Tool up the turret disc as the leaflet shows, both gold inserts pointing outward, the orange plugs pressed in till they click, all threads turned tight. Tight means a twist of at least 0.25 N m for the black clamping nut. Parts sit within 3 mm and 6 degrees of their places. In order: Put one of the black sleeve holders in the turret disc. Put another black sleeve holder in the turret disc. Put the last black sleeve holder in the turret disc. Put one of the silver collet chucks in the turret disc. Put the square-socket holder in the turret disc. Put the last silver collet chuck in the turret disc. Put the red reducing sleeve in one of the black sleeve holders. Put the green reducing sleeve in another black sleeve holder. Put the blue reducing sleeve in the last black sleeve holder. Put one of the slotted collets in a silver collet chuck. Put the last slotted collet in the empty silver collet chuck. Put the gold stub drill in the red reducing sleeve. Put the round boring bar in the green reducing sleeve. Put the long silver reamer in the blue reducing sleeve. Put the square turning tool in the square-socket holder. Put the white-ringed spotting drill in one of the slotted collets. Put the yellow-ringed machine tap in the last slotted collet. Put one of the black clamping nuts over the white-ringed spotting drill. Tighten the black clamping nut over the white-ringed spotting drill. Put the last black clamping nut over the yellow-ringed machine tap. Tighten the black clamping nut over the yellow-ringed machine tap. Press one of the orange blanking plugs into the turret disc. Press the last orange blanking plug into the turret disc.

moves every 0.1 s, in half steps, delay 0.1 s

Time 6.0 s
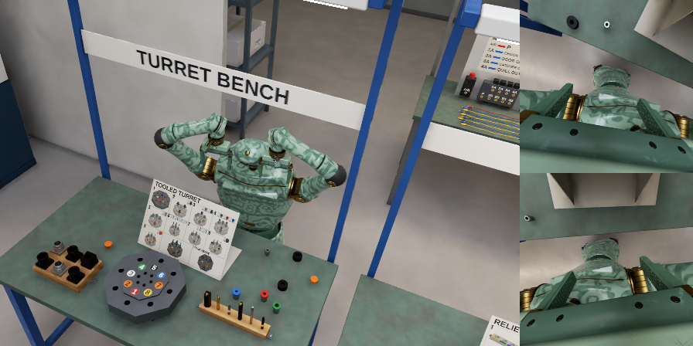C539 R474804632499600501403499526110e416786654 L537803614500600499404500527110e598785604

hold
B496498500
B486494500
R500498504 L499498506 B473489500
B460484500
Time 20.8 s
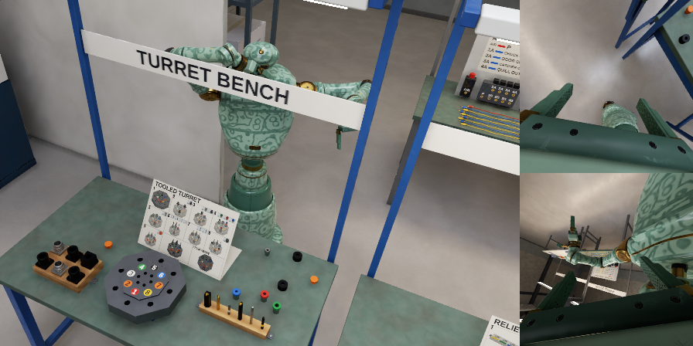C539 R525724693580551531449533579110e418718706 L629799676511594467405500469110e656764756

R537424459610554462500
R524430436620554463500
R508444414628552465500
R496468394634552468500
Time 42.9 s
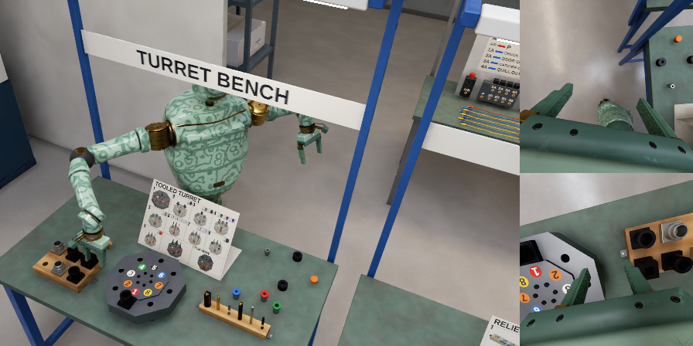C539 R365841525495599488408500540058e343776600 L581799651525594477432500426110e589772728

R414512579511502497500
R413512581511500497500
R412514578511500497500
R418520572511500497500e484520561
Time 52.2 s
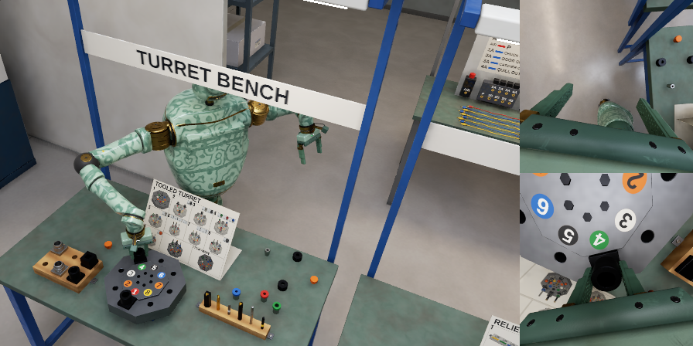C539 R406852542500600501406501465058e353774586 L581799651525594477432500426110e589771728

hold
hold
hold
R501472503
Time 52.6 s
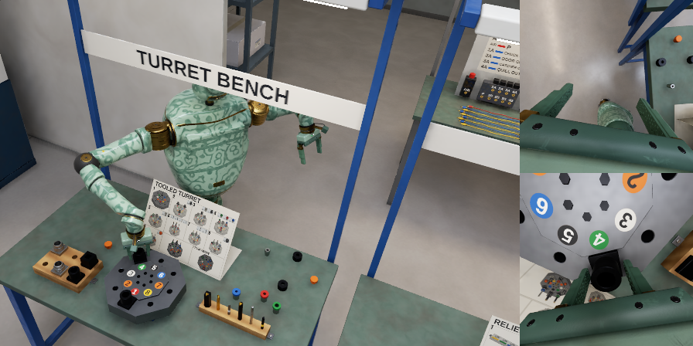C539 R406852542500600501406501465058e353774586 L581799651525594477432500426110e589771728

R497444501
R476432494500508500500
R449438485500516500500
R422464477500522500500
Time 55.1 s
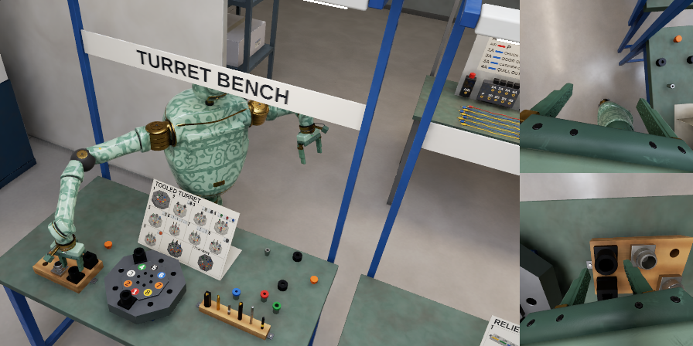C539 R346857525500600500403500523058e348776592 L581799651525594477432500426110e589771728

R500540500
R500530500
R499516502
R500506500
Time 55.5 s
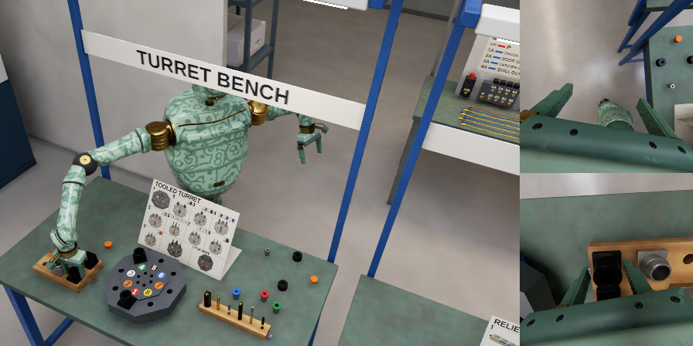C539 R346865525500600500403500523058e350777590 L581799651525594477432500426110e589771728

R500500500
hold
R500498500498500499460
R500498500498500499460
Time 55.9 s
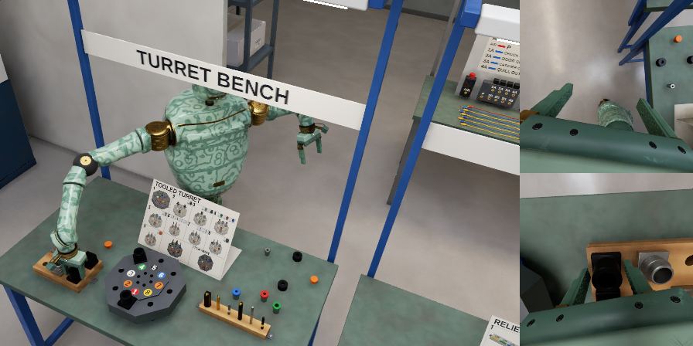C539 R346865525500600500403500523058e350777590 L581799651525594477432500426110e589771728

R500498500500500500460
R500500500500500500490
R500500500500500500490
R500500500500500500490
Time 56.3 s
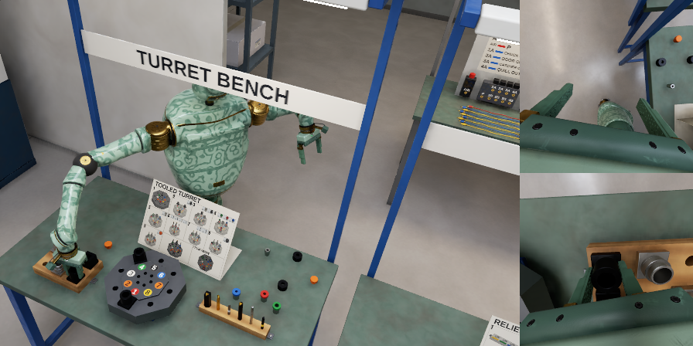C539 R346865525501600499403501523041e350777590 L581799651525594477432500426110e589771728

hold
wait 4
R502472501
R502442501
R504414500500496500500
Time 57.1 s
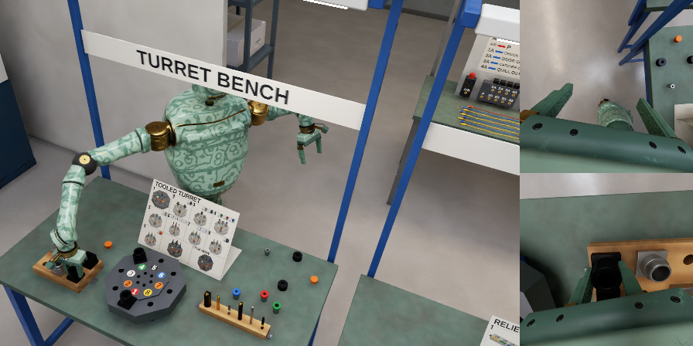C539 R346860525500600500403500523041e348776592 L580799650525594477432500426110e589771728

R512400499501488498500
R530398500501482498500
R550408499500480500500
R575430498500478500500
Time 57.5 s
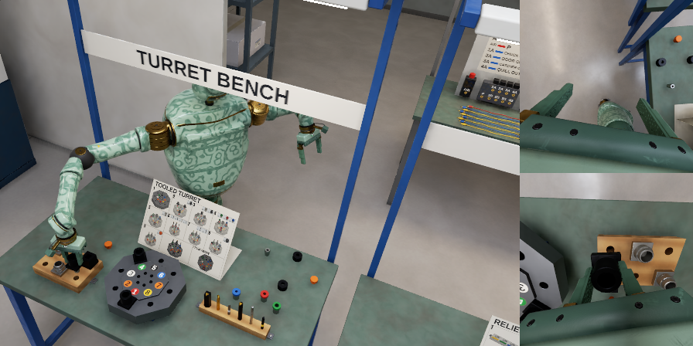C539 R352841525501600500401501512041e345774597 L580799650525594477432500426110e589771728

R595452500500478500500
R606474501500478500500
R609482503500478500500
R609488503501478498500
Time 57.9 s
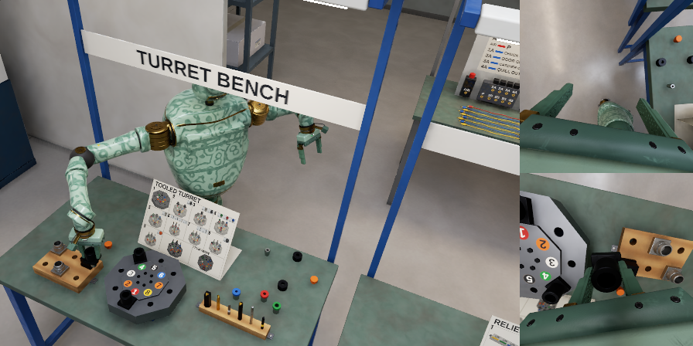C539 R372835525500600500400500496041e347773593 L581799650525594477432500426110e589771728

R610490501501476498500
R612494502501476498500
R609494503500478500500e536490458
R609492503500478500500e541484456
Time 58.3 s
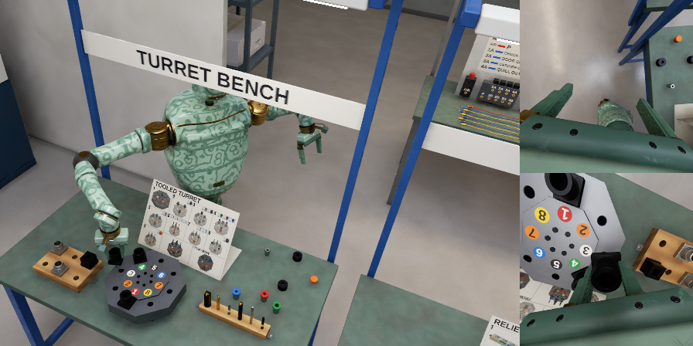C539 R395834525500600501402500480041e354772585 L581799650525594477432500426110e589771728

R607490502498478499500
R609494503500478500500
R608494504500478500500
R609494503500478500500
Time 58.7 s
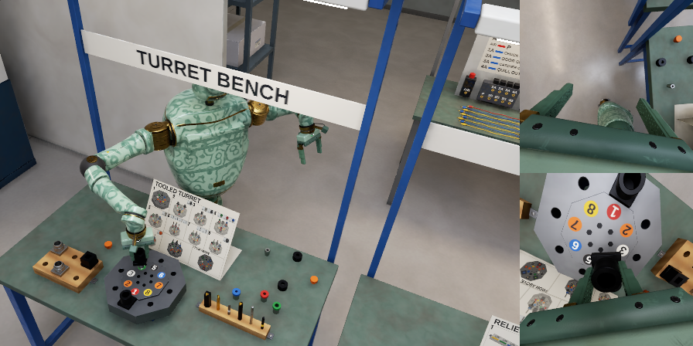C539 R417834525499600501407500464041e365770575 L581799650525594477432500426110e589771728

R606496503501478498500
R597506503501478498500
R584514503498482499500
R557526503498486499500
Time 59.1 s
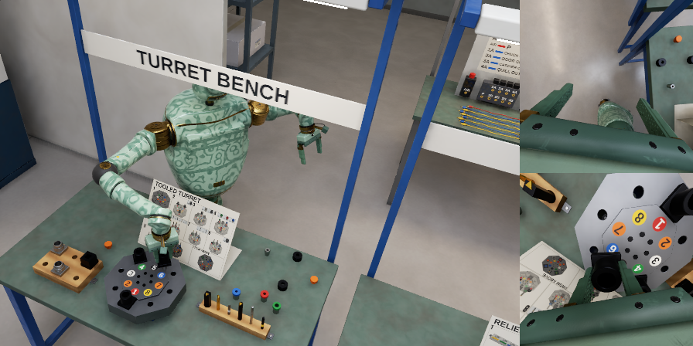C539 R438836526500600501413500451041e379771567 L581799650525594477432500426110e589771728

R527530500500492500500
R506520501
R500504500
R499496502498500499500
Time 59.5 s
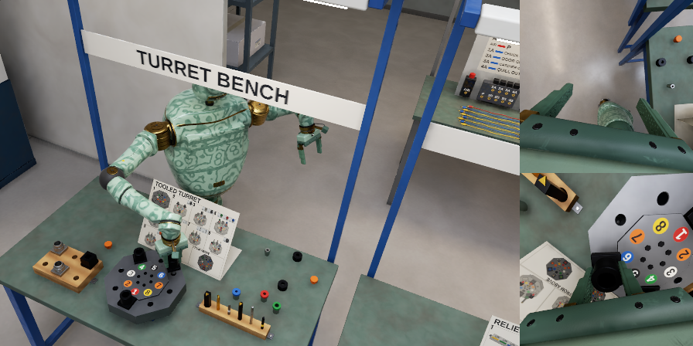C539 R442841526500600501415500447041e382773566 L580799650525594477432500426110e589771728

hold
hold
R496500503
R495506504499498497500
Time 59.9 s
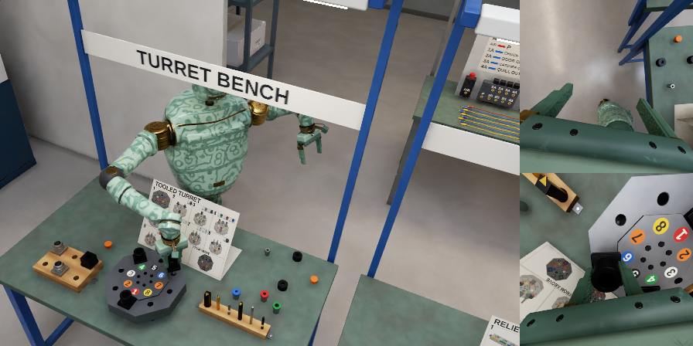C539 R442841526500600500415500447041e382773566 L581799650525594477432500426110e589771728

R497510505
R498510504
R499512502
R499516502
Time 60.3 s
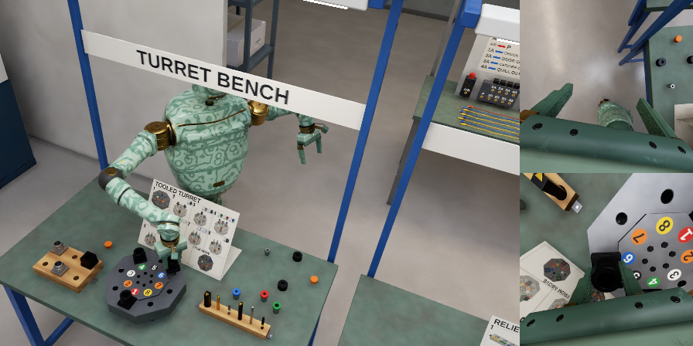C539 R441844526501600500415501447041e381774566 L581799650525594477432500426110e589771728

R499522502
R499524502
R499524502
R499522502
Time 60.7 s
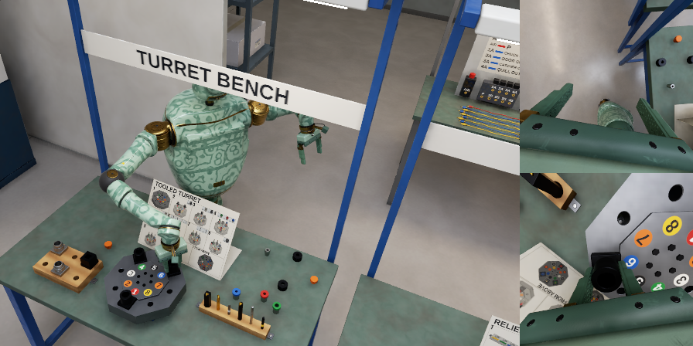C539 R441850526501600500415501447041e382777566 L581799650525594477432500426110e589771728

R499514502
R499506502
hold
hold
R500496500
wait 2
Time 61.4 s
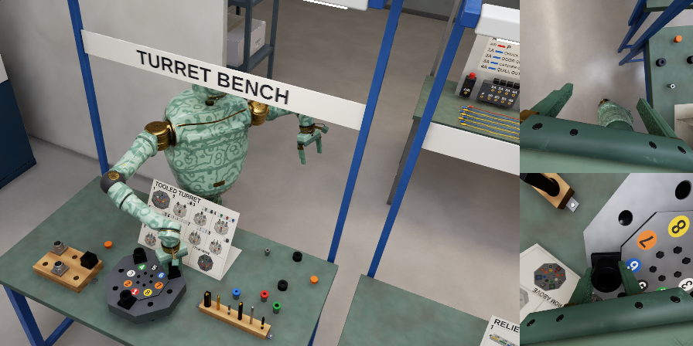C539 R442852526501600500415501447041e382778566 L581799650525594477432500426110e589771728

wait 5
R499496502500500500515
R499498502
hold
hold
hold
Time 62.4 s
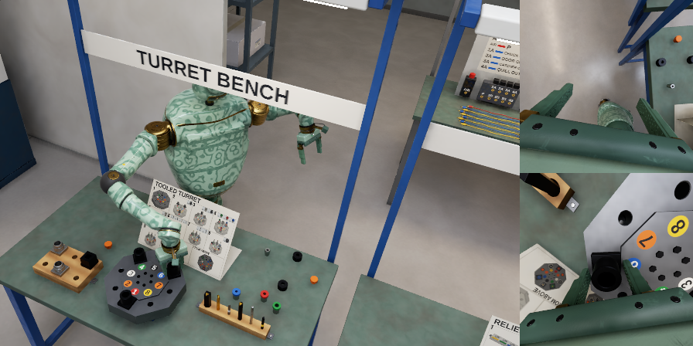C539 R442852526501600500415501447056e382778566 L581799651525594477432500426110e589771728

hold
R500496500
R500472500
R495446502
R468436510500508500500
R439442518500516500500
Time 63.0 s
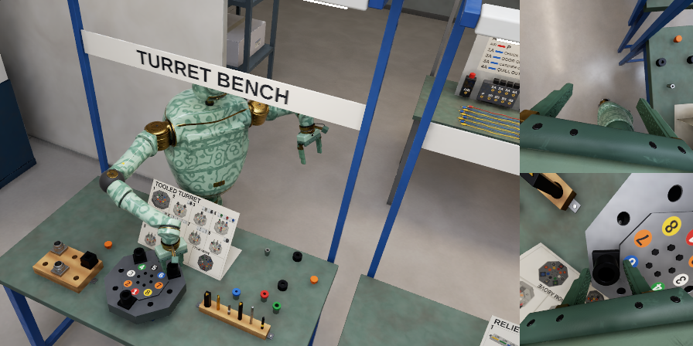C539 R441845527501600500415501447056e379774567 L581799650525594477432500426110e589771728

R413464525502522501500
R395488529502524501500
R387504531502526501500
R387508531502524501500
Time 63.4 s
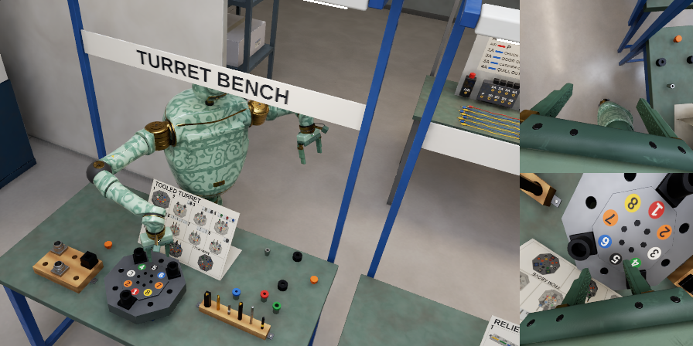C539 R422839532501600500408501461056e362773578 L581799650525594477432500427110e589771728

R387510531501524503500
R387508531499524502500
R387508531500526500500
R387508531502526501500
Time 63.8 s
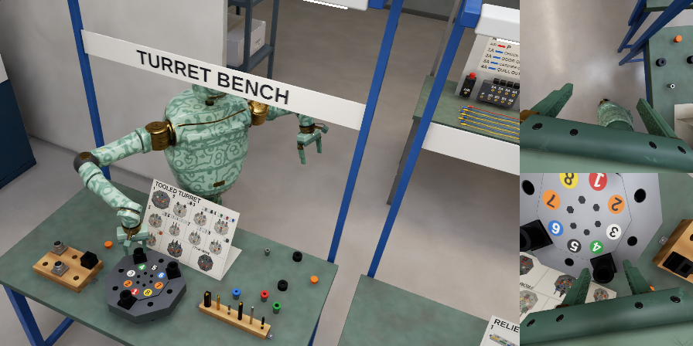C539 R399841538501600499402501478056e348774593 L581799651525594477432500426110e589771728

R390508531502524501500
R390508531502524501500e458504573
R387508531502524501500e465506572
R390508531501524503500e470506570
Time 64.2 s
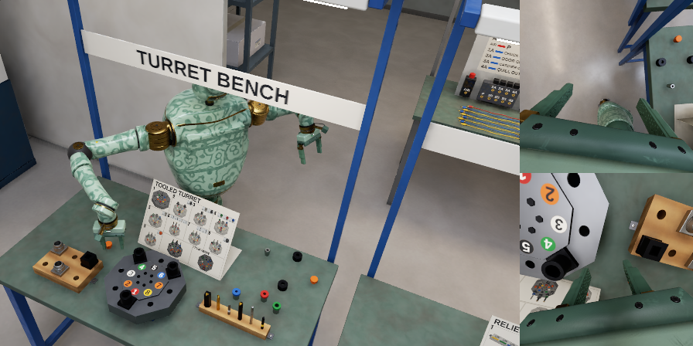C539 R376843544501600500400501496056e339774609 L581799651525594477432500426110e589771728

R390508531499524502500e477504567
R389508532499524502500e481506562
R387508531502524501500e486506553
R390508529502524501500e490504545
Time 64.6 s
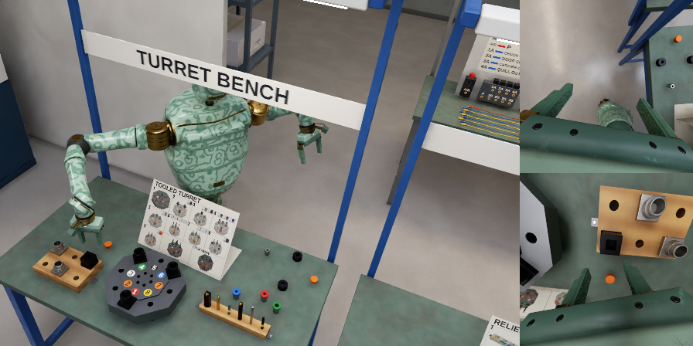C539 R352844551500600499401500513056e335776622 L581799651525594477432500426110e589771728

R388510530501524503500e492506541
R391512531499524502500
R398516528500524500500
R410524525500522500500
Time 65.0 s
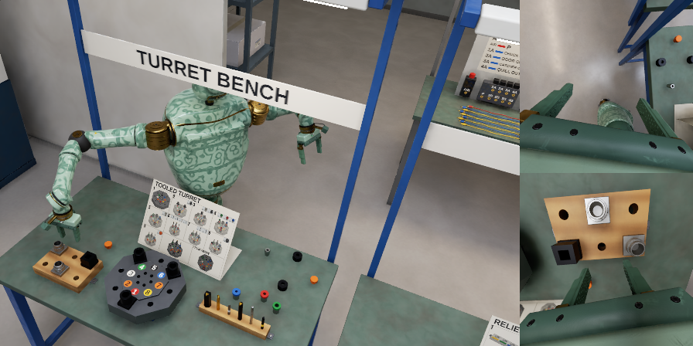C539 R330847557501600500405501530056e334777628 L580799651525594477432500426110e589771728

R437534517501516503500
R466538509501510503500
R486524502499504502500
R496508500
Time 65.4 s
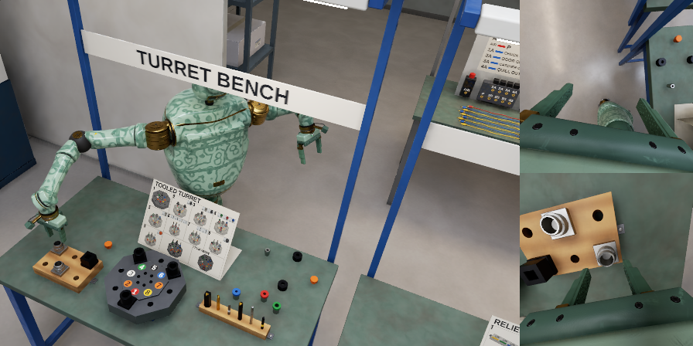C539 R318854560500600501408500540056e334778628 L580799651525594477432500426110e589771728

hold
hold
hold
hold
R503500499
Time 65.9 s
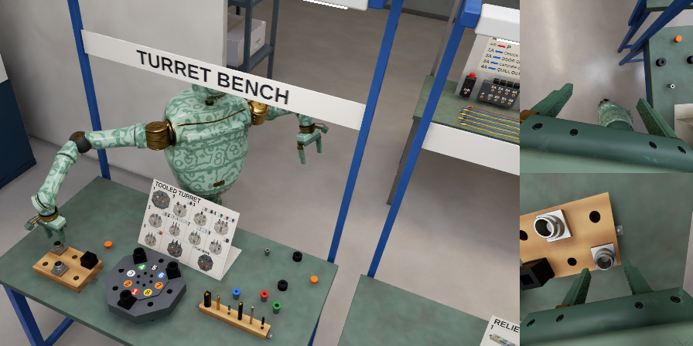C539 R318854560500600500408500540056e334778628 L581799651525594477432500426110e589771728

hold
hold
hold
R500514496500502500500e504510493
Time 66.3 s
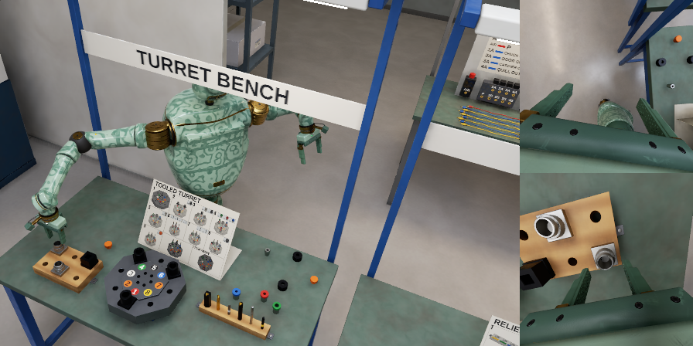C539 R318854560500600500408500540056e334778628 L581799651525594477432500426110e589771728

R499530493500504500500e504514484
R499538493500504500500e505514487
R500540496
R500534500
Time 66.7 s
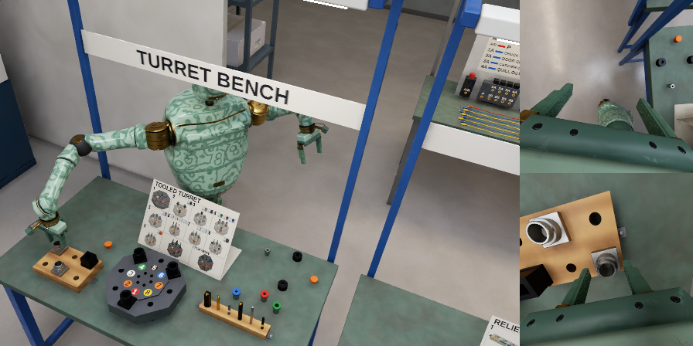C539 R318862558500600500409500542056e335781624 L580799651525594477432500426110e589771728

R500526500
R499514502
hold
hold
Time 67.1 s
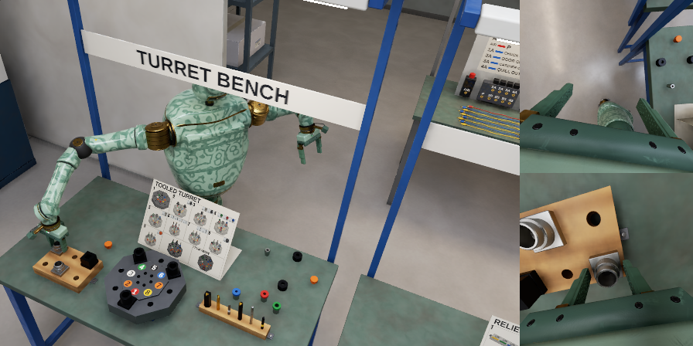C539 R318865558500600500409500542056e335782623 L581799651525594477432500426110e589771728

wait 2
R500500500500502500460
R500500500500502500460
R500500500500500500460
R500500500500500500490
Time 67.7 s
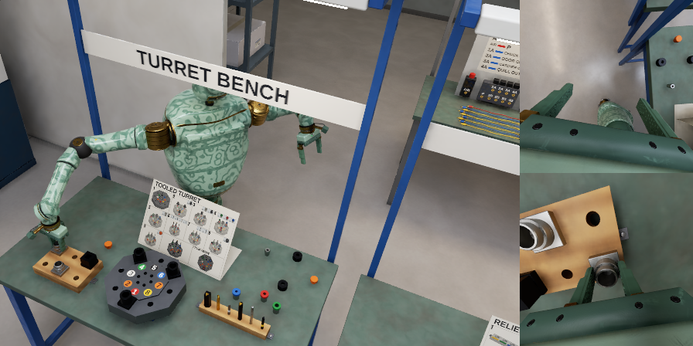C539 R318865558500600500410500543040e335782623 L581799651525594477432500426110e589771728

R500500500500500500490
R500500500500500500490
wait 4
R500472500
R503442499
R508414497
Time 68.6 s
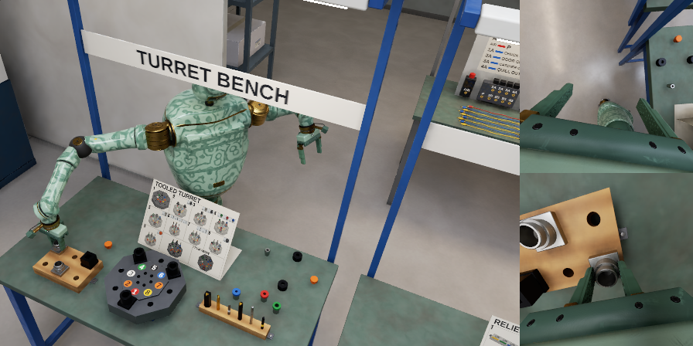C539 R318860558500600500410500543040e335780625 L580799650525594477432500426110e589771728

R522400493e495478518
R549408480
R571432467498498499500
R588456460
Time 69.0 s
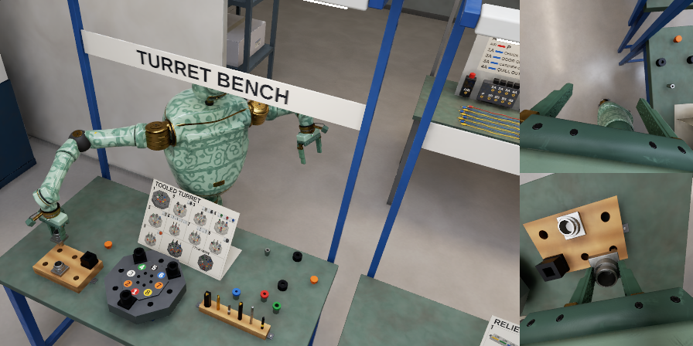C539 R327843555500600500409500542040e334775626 L580799651525594477432500426110e589771728

R598470459e506494467
R603478459
R602482456
R601484458500498500500
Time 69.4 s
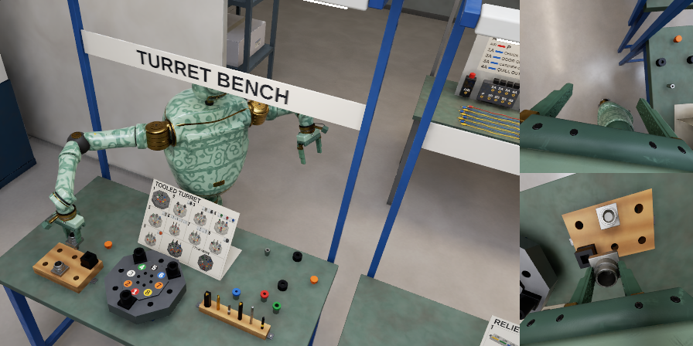C539 R347839546500600500409500542040e336773618 L580799651525594477432500426110e589771728

R600484459
R602482460
R603482459
R600484459498498499500
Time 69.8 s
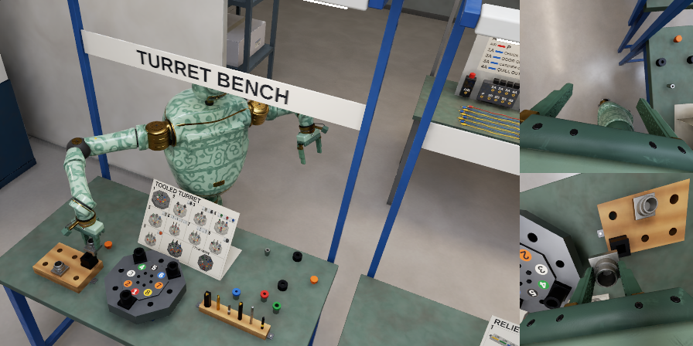C539 R368836538500600500409500541040e341772605 L580799651525594477432500426110e589771728

R598486459
R592494462
R582506468
R554520478
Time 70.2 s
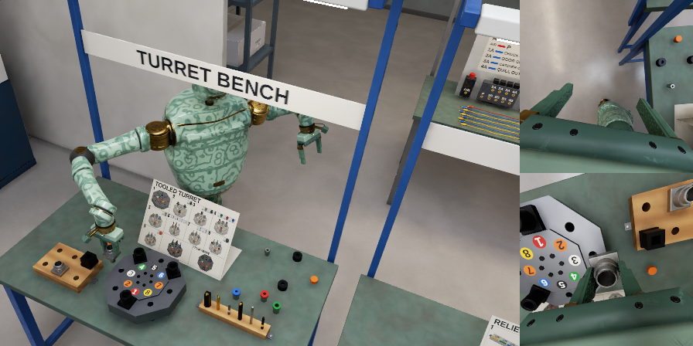C539 R387836530500600500409500540040e349773591 L581799650525594477432500426110e589771728

R528528490
R506520497
hold
hold
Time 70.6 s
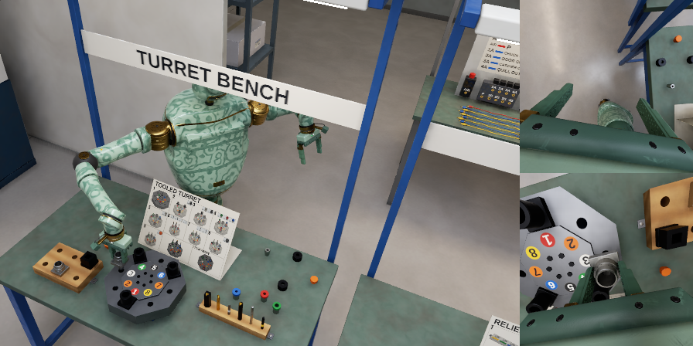C539 R391841528500600500409500541040e351774588 L580799650525594477432500426110e589771728

R498496504500498500500
hold
R499496502
hold
hold
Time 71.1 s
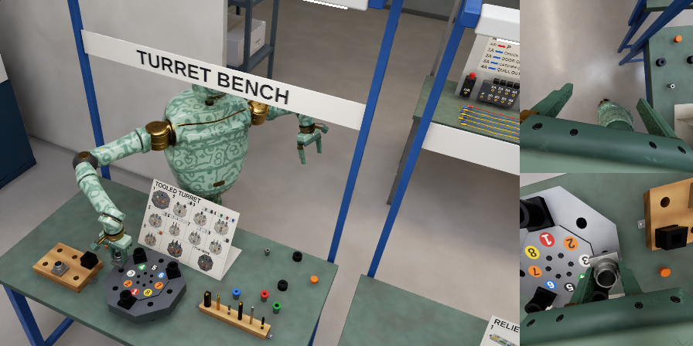C539 R391841528500600500408500540040e351774588 L581799650525594477432500426110e589771728

hold
R501494503
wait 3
R499502497500504500500
R498510495501506498500
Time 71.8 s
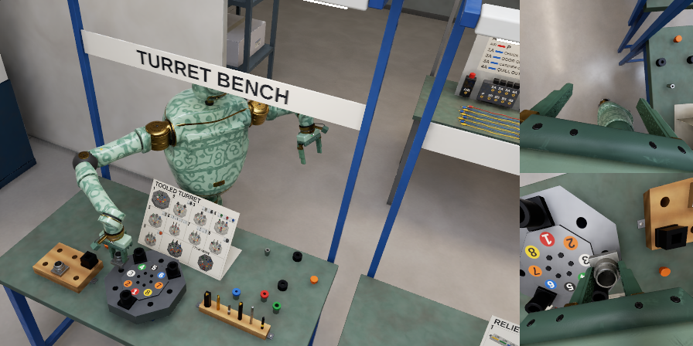C539 R391841528500600500408500540040e351774588 L581799650525594477432500426110e589771728

R499514497
R500512500
R501512503
R501514503
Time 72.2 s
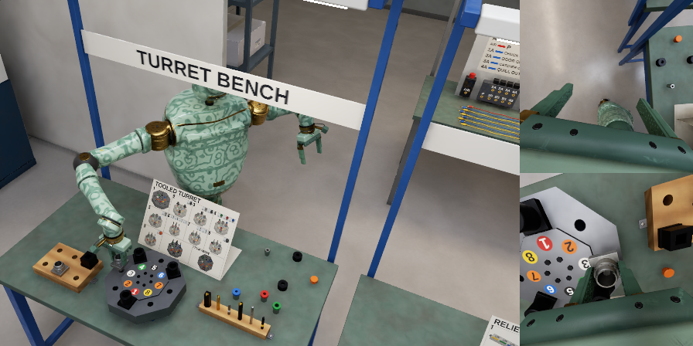C539 R391844527501600500409501542040e352775588 L580799650525594477432500426110e589771728

R500522500
R500526500
R501524503
R501520503
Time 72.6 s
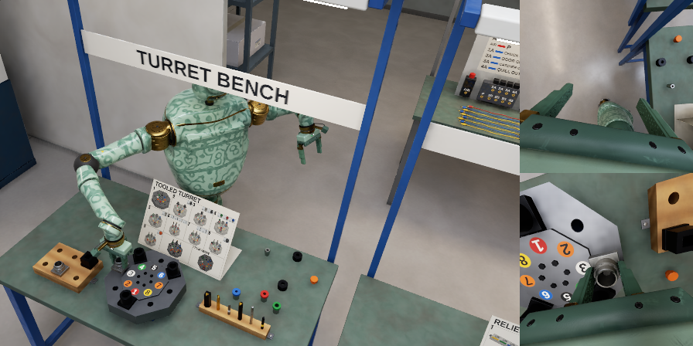C539 R391850527501600501409501542040e353776587 L580799650525594477432500426110e589771728

R499514502
R500506500
hold
hold
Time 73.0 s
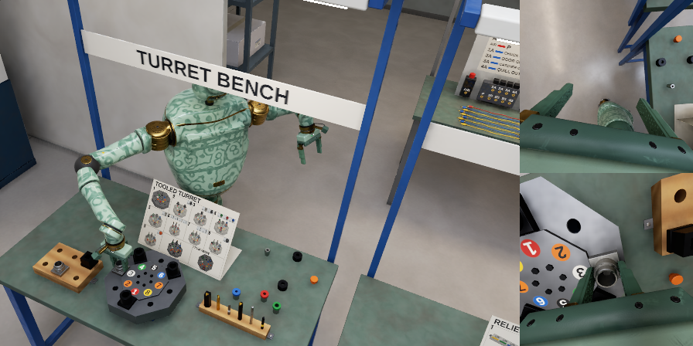C539 R391853527501600500409500542040e353776586 L581799651525594477432500426110e589771728

hold
R500496500500500500500
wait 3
R500500500500500500520
hold
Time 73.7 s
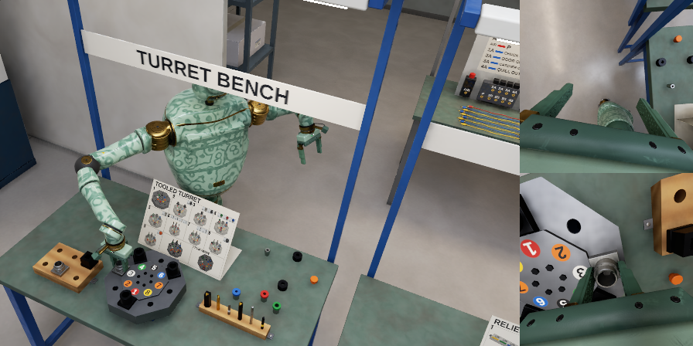C539 R391853527501600500409500542059e353776586 L581799651525594477432500426110e589771728

R499500502
hold
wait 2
R501472503
R495446504
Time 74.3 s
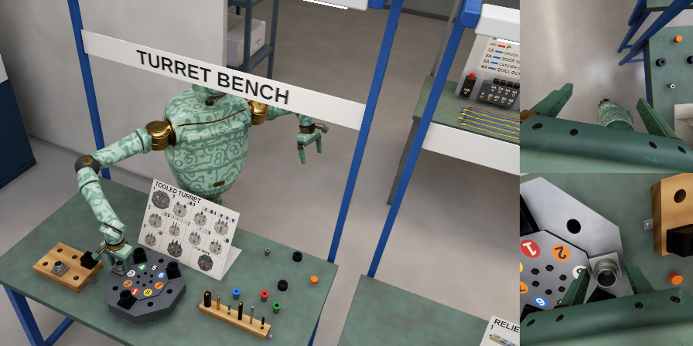C539 R391851527501600501409500542060e353776586 L581799650525594477432500426110e589771728

R473438513
R447448524
R421474535500498500500
R406500542
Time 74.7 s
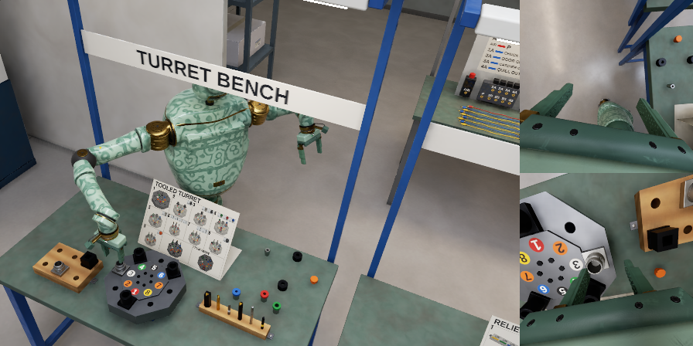C539 R381841532501600500409501542060e346773595 L581799651525594477432500426110e589771728

R400518545500498500500
R403522544
R412528540
R425534536499500502500e482500540
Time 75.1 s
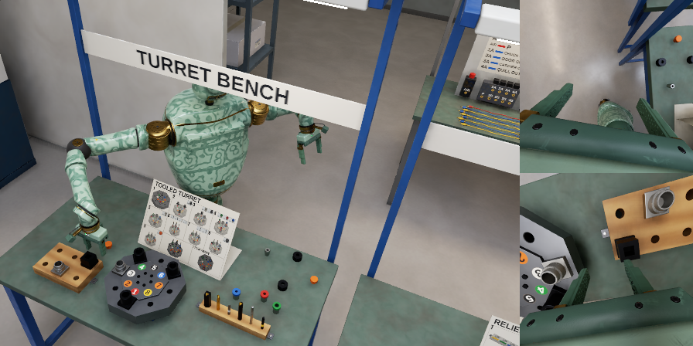C539 R361846540501600500409501541060e340770607 L581799651525594477432500426110e589771728

R450540523499498502500
R471538512
R488524505
R497508501
